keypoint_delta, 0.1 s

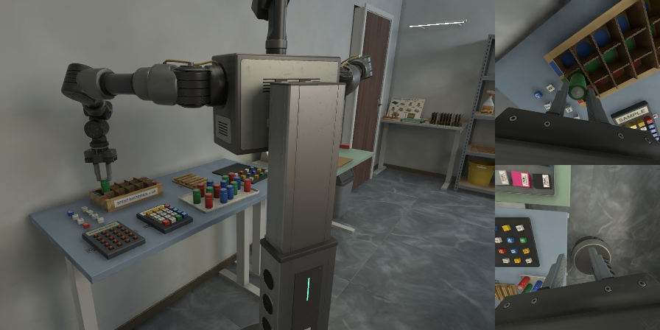R 282 325 1455, -1 100 0, 91 0 -41, 42. L -594 423 1174, 0 100 0, 100 0 7, 32. Base. Camera 545, 0 30 96, 100 -1 0

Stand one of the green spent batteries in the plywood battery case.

R500500500 L500533499488500501511500503 B500500500
